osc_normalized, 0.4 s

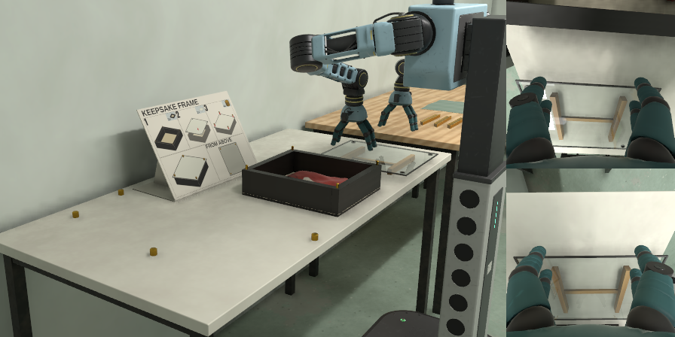R 317 -399 903, 0 9 -100, -100 0 0, 112, tips 19 -66 131, 19 66 131, -19 66 131, -19 -66 131. L 316 -9 918, 0 -8 -100, 100 6 0, 112, tips 19 66 131, 19 -66 131, -19 -66 131, -19 66 131. Base. Camera -552 1831 1446, 55 -78 -30, -82 -57 0

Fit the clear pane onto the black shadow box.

[0.000, 0.007, -0.169, 0.000, 0.000, 0.000, -1.00, 0.000, 0.000, 0.000, 0.000, 0.000, 0.000, 0.000, 0.000, 0.000, 0.000, 0.000, 0.000, 0.005, -0.013, -0.257, -0.003, -0.007, -0.030, -1.00, 0.000, 0.000, 0.000, 0.000, 0.000, 0.000, 0.000, 0.000, 0.000, 0.000, 0.000, 0.000, 0.000, 0.000, 0.000]
